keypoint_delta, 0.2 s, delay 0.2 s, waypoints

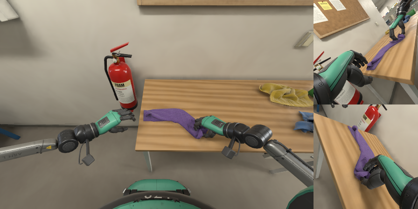R 216 479 238, -9 99 14, -59 -16 79, 24, tips 16 30 123, 21 68 125, 4 70 125, -13 70 122, -28 71 109. L -130 431 255, 47 79 38, -61 61 -51, 44, tips 15 -18 124, 21 -77 125, 4 -76 125, -12 -77 121, -27 -78 109. Base. Head 0 43. Camera 1316, 0 75 66, 100 0 0

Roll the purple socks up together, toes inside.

R500502500492500510498499502t499499501i500497500m500495500r500495500l500495500 L500500500497503498503498503t500501500m500500500r500500500l500500500 B500500500
